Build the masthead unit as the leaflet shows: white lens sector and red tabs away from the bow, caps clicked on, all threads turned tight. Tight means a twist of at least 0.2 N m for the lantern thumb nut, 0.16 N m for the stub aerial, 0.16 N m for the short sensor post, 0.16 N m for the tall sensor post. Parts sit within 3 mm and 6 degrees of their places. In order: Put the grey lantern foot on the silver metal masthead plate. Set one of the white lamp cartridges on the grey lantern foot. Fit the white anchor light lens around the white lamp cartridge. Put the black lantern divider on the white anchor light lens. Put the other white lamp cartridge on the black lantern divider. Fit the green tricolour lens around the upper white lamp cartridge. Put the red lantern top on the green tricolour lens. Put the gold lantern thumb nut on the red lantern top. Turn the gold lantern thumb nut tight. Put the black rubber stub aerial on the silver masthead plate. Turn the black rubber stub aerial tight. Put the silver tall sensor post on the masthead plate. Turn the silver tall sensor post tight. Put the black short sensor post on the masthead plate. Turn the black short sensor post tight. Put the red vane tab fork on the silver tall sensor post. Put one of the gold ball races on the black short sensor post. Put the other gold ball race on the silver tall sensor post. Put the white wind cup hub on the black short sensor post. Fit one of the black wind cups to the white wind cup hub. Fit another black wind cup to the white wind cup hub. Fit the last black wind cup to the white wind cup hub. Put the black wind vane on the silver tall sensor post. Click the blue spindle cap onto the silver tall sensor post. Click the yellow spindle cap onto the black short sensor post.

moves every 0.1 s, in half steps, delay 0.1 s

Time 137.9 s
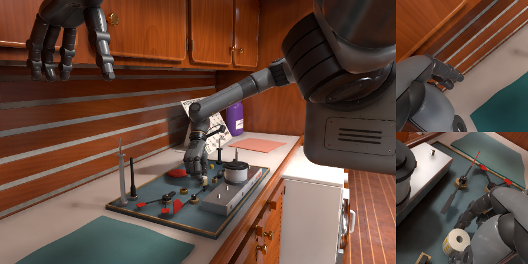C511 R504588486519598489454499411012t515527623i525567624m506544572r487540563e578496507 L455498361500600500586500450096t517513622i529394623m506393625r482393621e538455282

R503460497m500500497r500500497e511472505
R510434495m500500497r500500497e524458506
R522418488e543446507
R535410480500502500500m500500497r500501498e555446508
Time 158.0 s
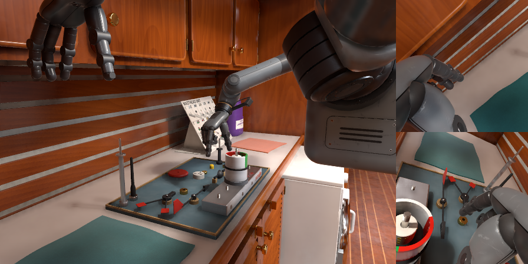C511 R516564486510599486420499440064t516491623i529601625m506544575r487540567e611478508 L455498361499600500586501450096t517513622i529394623m506393625r482393621e538454282

R416546578504518504500e425538510
R418544576506518505500e425536504
R418546579506516505500e422540498
R419546578504516504500
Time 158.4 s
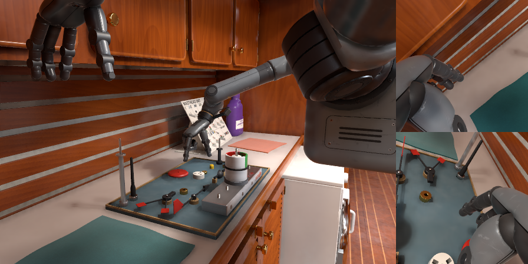C511 R498573503506599487413499450064t516491623i529601625m506544575r487540567e595486510 L456498361499600500586501450096t517513622i529394623m506393625r482393621e538454282

R422544572506516503500
R436540560506514503500
R453534544503512503500
R474518525
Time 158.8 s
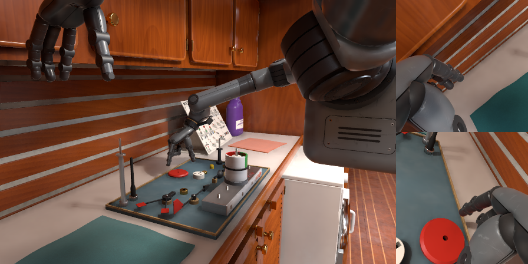C511 R482582517503599489409498460064t516491623i529601625m506544575r487540567e578497507 L455498361500600500586500450096t517513622i529394623m506393625r482393621e538454282

hold
hold
R501500501
hold
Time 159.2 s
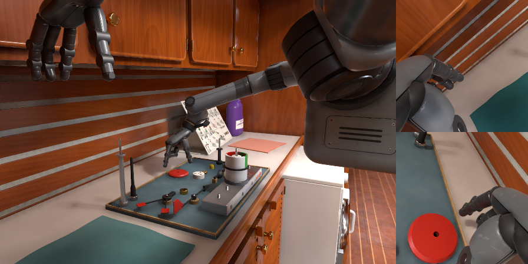C511 R480584519502599489408498461064t516491623i529601625m506544575r487540567e574500506 L455498361500600500586501450096t517513622i529394623m506393625r482393621e538454282

Re489480498
R499500499e480466495
Re479466494
Re480470492
